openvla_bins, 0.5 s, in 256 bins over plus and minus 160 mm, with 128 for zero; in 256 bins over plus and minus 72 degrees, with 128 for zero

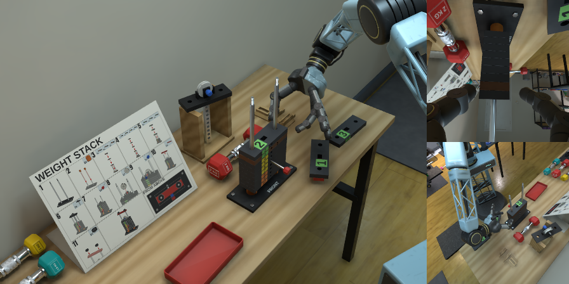R 219 -65 1588, -48 87 -13, 79 37 -49, 68, tips 0 -46 175, 30 124 157, 0 45 178, -30 124 157. Camera 1186, -4 -75 -66

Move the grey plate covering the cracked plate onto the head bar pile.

121 129 123 128 129 129 114 128 128 128 128 128 128 128 128 128 128 128 128
